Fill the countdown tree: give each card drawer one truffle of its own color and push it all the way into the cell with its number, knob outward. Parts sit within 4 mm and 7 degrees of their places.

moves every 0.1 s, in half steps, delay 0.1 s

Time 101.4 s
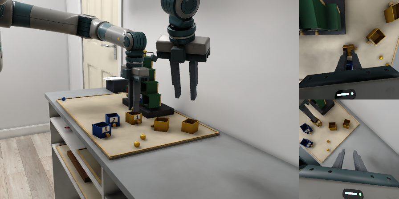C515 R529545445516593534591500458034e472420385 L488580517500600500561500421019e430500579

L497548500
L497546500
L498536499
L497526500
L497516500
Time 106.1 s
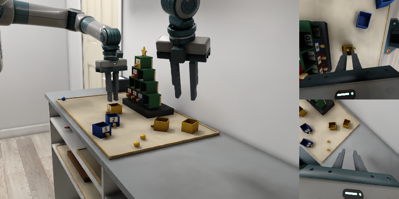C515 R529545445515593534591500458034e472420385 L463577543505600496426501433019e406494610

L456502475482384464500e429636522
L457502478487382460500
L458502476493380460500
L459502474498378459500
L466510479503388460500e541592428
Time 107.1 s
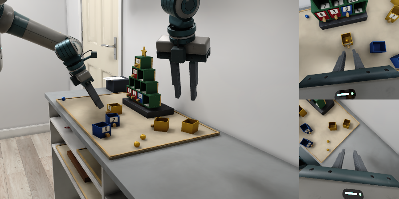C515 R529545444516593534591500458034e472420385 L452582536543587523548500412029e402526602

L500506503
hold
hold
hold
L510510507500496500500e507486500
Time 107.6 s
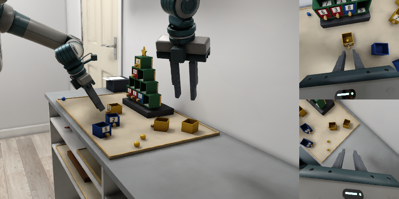C515 R529545445516593534591500458034e472420385 L452584536543587525550500414029e404525602

L520522513e512474501
L528530516501494498500e512476501
L529530514
L522522511
L512512507500500500500
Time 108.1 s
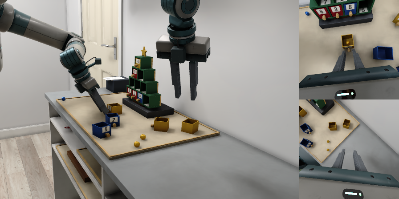C515 R529545445516593534591500458034e472420385 L457589538542587527553500415029e405522602

L505506504
hold
hold
L499498502500500500472
hold
hold
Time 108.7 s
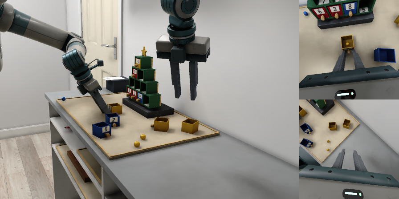C515 R529545445516593534591500458034e472420385 L458590539542587527553500415029e405522602

hold
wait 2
L497482500
L497462500
L502430504
L507410508
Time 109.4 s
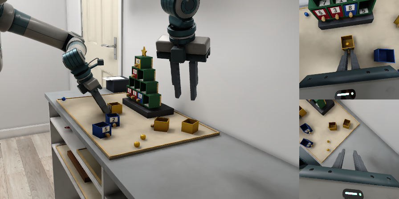C515 R529545445516593534591500458034e472420385 L458588539542587527553500415012e405521602

L519408514500502500500e512438514
L529418522e508438516
L540430527500504500500e502438521
L544440531
L549450534
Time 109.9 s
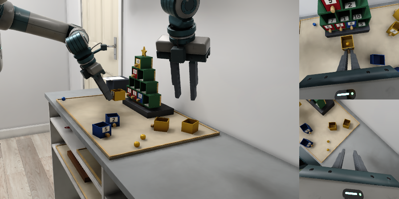C515 R529545445516593534591500458034e472420385 L462573542542587526552501414012e407511605

L549460534501502498500
L544474531
L535484524
L522492514
hold
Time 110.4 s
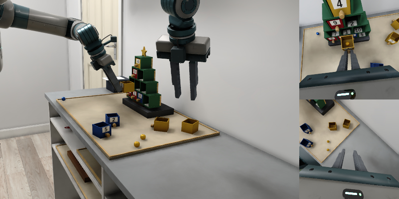C515 R529545445516593534591500458034e472420385 L471566548543587526551501414012e407504607

hold
L499498502
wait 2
L502500504499500502500
L508500506
L516500512
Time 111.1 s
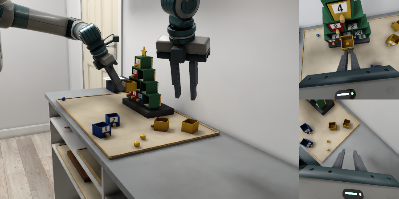C515 R529545445516593534591500458034e472420385 L473566549543586526550501414012e406504607

L524498515
L534498521
L544498528e502490501
L552498531
L553498532
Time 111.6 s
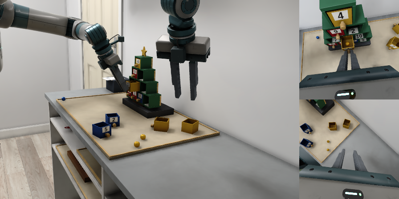C515 R529545445516593534591500458034e472420385 L478566552542587525551501414012e406503607

L546498529
L535498524
L522498514
L511498508500500500510
hold
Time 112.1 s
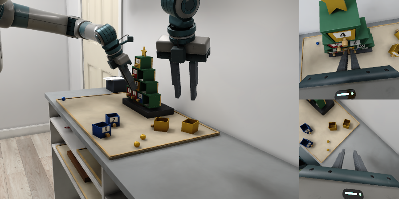C515 R529545445516593534591500458034e472420385 L486566557542587525551501414012e407502607

hold
hold
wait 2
L483498492
L466496485
L441496476499496502500
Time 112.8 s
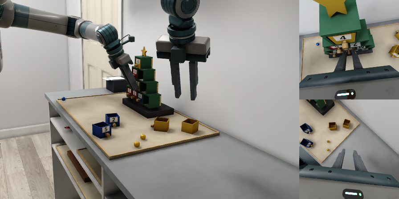C515 R529545445516593534591500458034e472420385 L487566557542587526551501414022e407502607

L421496478498490503500e488506509
L409500502493478510500e478502519
L407506538489466514500
L423514590483452520500
L445520634478442523513
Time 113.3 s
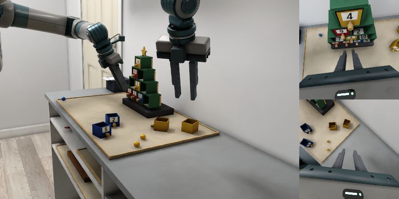C515 R529545444515593534591500458034e472420385 L474566555537589526557500418022e404503609

L467522668474436525500
L485524684470434523500
L504524685470434520500
L522524681468434516500e463500522
L544524665468434513500
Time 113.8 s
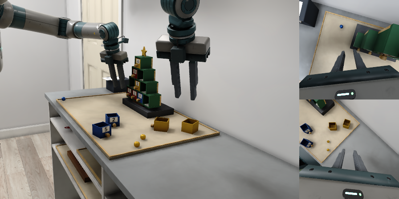C515 R529545445516593534591500458034e472420385 L468571584513597521585500447035e390504619

L563524647467436510500
L572524611472444507500
L568526579478456503500
L551526546487470500500
L530522523
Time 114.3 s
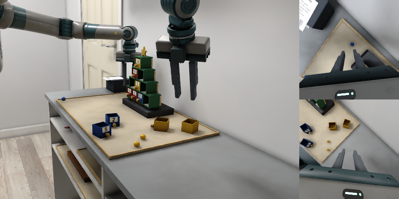C515 R529545445516593534591500458034e472420385 L478576610500600502599500484035e393505617

L516516509498492499500
hold
hold
hold
hold
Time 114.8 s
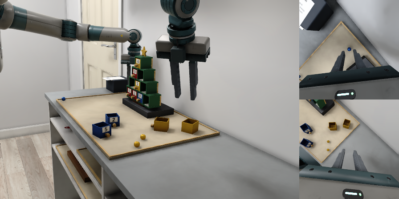C515 R529545445516593534591500458034e472420385 L482579613500600499600500491035e397507614

hold
hold
L497520500
L499542502
L499562502
L499564502
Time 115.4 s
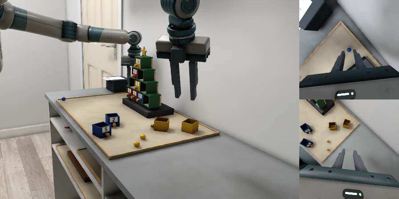C515 R529545445516593534591500458034e472420385 L482582614500600500600500491035e397508614

L497552500
L497532500501500498500
L497516500
hold
hold
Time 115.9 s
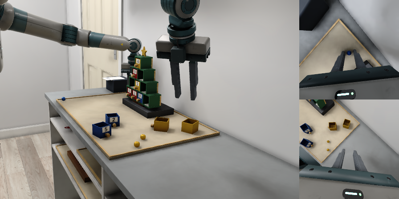C515 R529545445516593534591500458034e472420385 L483591614500600500600500491035e397512612

L497500500500500500481
hold
L498498499
hold
hold
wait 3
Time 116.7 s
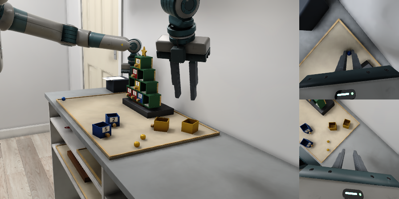C515 R529545445516593534591500458034e472420385 L483591614500600500600500491019e398512612

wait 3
L498482499
L497464498
L486432495500504500500
L472410487500510500500
L450404470500520500500
L433412450500530500500
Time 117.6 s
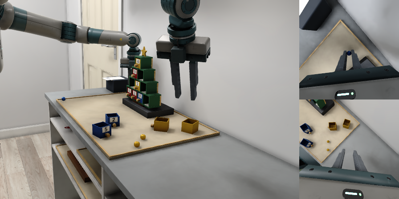C515 R529545445515593534591500458034e472420385 L481582613500600500599500489019e396509614

L423432422500540500500
L424446398500546500500
L432460374499548502500
L443468355499550502500
L455478339499550504500
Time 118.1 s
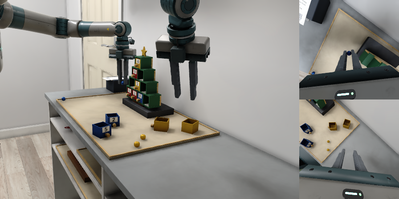C515 R528545445516593534591500458034e472420385 L468570596501600501593499464019e386504621

L468484326499552502500
L479492314499552502500
L487498308499552502500
L496506302499550502500e603510422
L501512301499550502500
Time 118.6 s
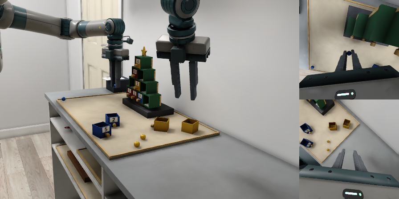C515 R529545445516593534591500458034e472420385 L464568563501600501576500435019e395505616

L507520303499550502500
L511526308499550502500
L512532317499550502500
L511538328498548499500
L511538356498542499500
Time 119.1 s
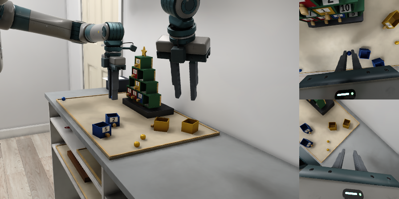C515 R529545444516593534591500458034e472420385 L466572527499600501551501414019e415508597

L505536386498534499500
L505530426498524499500
L501522458
L499514482
hold
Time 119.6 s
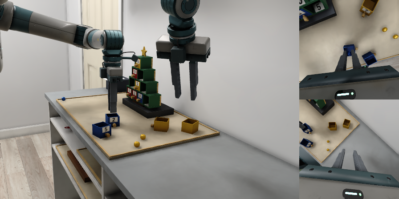C515 R529545445516593534591500458034e472420385 L468579509500600501534501406019e425512582

hold
hold
hold
L498504503
L496514505
L496528505
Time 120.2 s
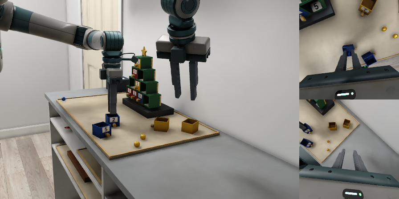C515 R529545444516593534591500458034e472420385 L468579508500600500534500406019e425513581

L496540502
L497544500
L497542500
L497534500
L499524502
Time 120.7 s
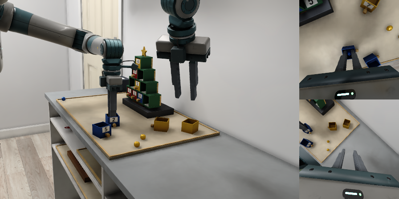C515 R529545445516593534591500458034e472420385 L468587509500600500534500406019e424517581

L497514500
L497506500500500500503
L497502500
L497498500
L497488500
L497476500
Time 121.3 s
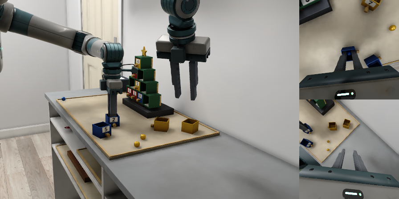C515 R529545445516593534591500458034e472420385 L468590509500600500534500406022e424519581

L497474500
L497478500498500499504
hold
L499490502
L499486502500500500500
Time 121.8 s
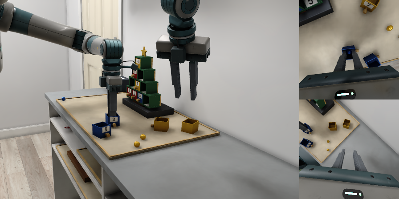C515 R529545445516593534591500458034e472420385 L468586509500600500534500406024e424517582

L499480502500502500500
L500478507500512500500
L502482514500526500500
L504488525500546500500
L508494536500568500500
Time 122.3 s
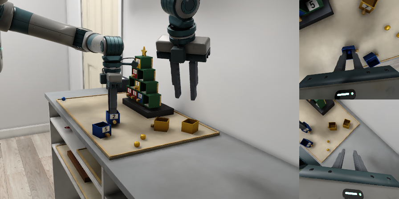C515 R529545444516593534591500458034e472420385 L468583509500600500529500404024e424515582

L511498548500590500500
L516498559500608500500
L518498566500620500500
L517498568500626500500
L516498565500618500500
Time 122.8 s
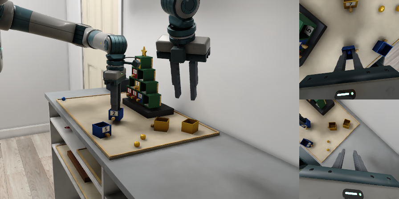C515 R529545445516593534591500458034e472420385 L471583518500600500473500404024e422510588

L514498555500608500500
L511502546500586500500
L509508534500566500500
L505514524500542500500
L500516513500524500495
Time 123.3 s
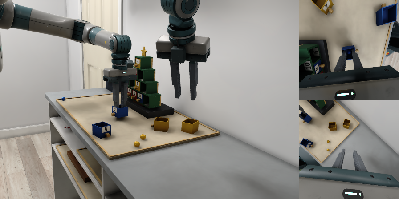C515 R529545445516593534591500458034e472420385 L474583528500600500419500441024e419506593

L498512506
hold
hold
hold
hold
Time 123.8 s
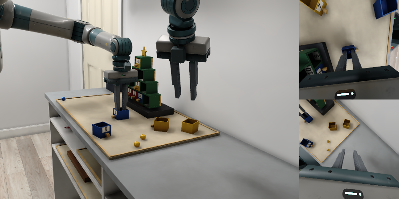C515 R529545445516593534591500458034e472420385 L474586530500600500414500450019e419507593

L499488502
L497474500
L499460502
L497452500498498499500
L494456498497490498500
L488464493494474495500
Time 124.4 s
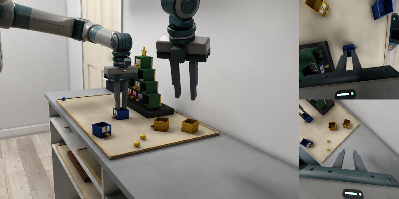C515 R529545445516593534591500458034e472420385 L474581530500600500414500449019e419504594

L477480488487448488500
L468490483482422481500
L460498477478400473500e434592541
L456500475477386468510e428624529
L455502474480378463500e438636506
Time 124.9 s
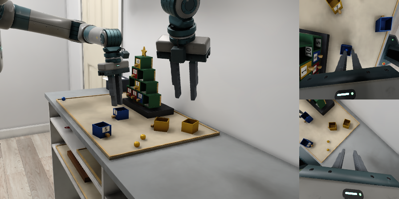C515 R529545445515593534591500458034e472420385 L470577527512599493441501419019e413507600

L455502476486376459500
L455502476492376457500
L458504476500376457500
L467512480503390462500e531574416
L480524487506408469500e543538422
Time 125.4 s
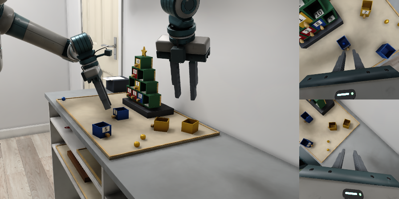C515 R529545444516593534591500458034e472420385 L462579522538592508517501401029e406530597

L492530497507436478500e541504448
L502530504e530486473
L502522507e519484492
hold
L499506502500498500500
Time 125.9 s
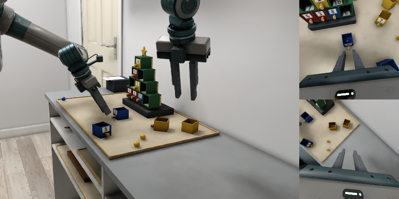C515 R529545445516593534591500458034e472420385 L461584522544587525550500413029e412533587

hold
hold
hold
L510510507500498500500e505484504
L520522513500496500500e511470506
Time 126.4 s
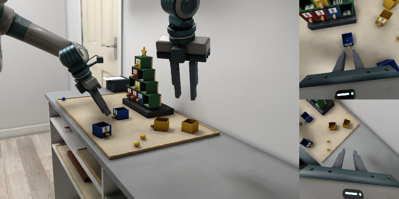C515 R529545445516593534591500458034e472420385 L461585522543587525550500414029e413533587

L528528516e517456508
L529528514e520452507
L520522510e518454509
Le516462505
L504506505
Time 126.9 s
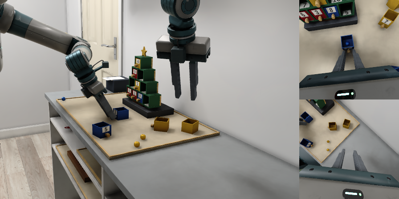C515 R529545445516593534591500458034e472420385 L466590524543587526552500415029e415526588

hold
hold
L499498502500498500472
hold
hold
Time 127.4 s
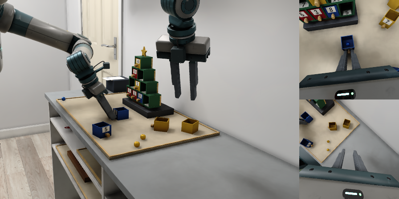C515 R529545445516593534591500458034e472420385 L466590525543587526552500415012e417523589

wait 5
L496498502
hold
hold
hold
hold
L497482500
